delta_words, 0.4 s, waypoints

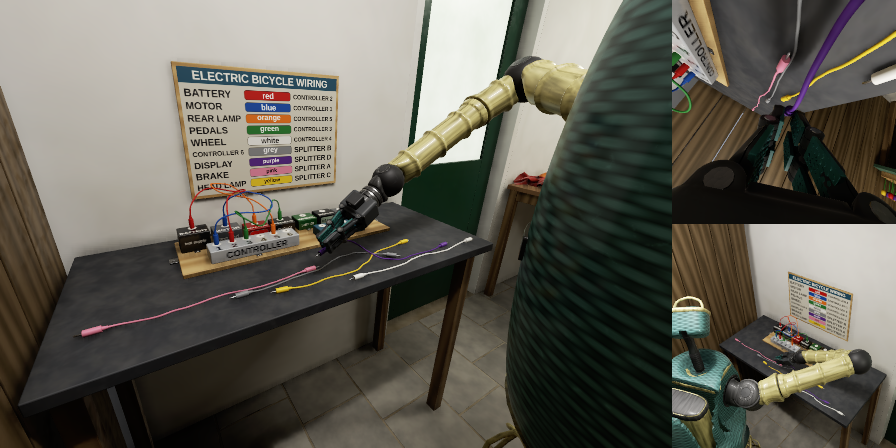R -10 309 662, -67 54 -51, 70 21 -69, 12. Base. Camera 408, 1 37 93, 100 -3 0

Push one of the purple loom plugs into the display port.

R right 31 up 9 away 59 tipaway 20 ccw 16 tipright 5 close 12
